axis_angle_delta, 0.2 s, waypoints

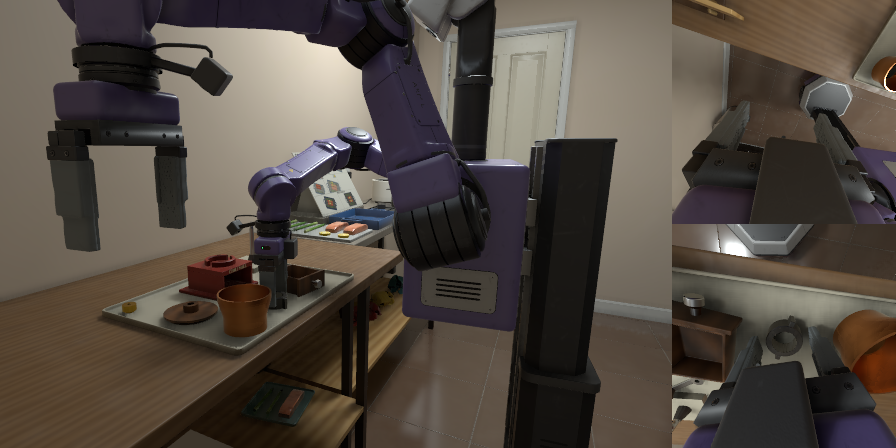R 404 74 30, 0 0 -100, -20 98 0, 68. L 327 487 251, 0 0 -100, 0 -100 0, 94. Base. Camera 20 779 324, 33 -92 -18, -94 -34 1

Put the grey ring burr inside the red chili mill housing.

right position: 0.0 0.0 0.0; gripper: 2.8
left position: 0.0 0.0 0.0
base: 0.0 0.0 0.0
